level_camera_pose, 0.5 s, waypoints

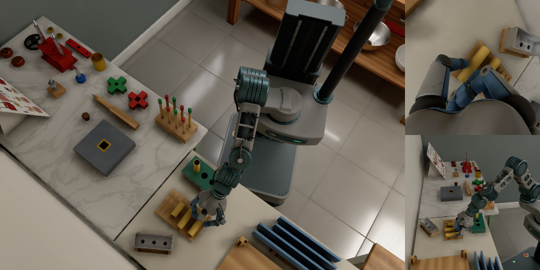R 36 1292 280, -34 87 -37, -80 -5 60, 29, tips 0 -24 157, -23 0 94, 0 24 158, 17 0 124. Base. Camera 1335, 3 90 44, 100 -3 0
R509823320466587463420495560029t500500500i500500500m500500500r500500500 B500500500

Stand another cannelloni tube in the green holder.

R509826320466586463420495560028t500501500i499500503m500499500r504500495
